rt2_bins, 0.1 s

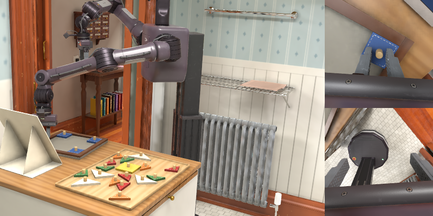R 423 -162 338, -4 4 -100, 10 -99 -4, 110. L 634 194 37, 2 11 -99, 98 -20 0, 24. Base. Camera 631 2052 682, -27 -93 -25, -96 27 5

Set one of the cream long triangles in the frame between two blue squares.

0 128 128 128 128 128 128 0 127 128 134 128 128 128 198 128 128 128
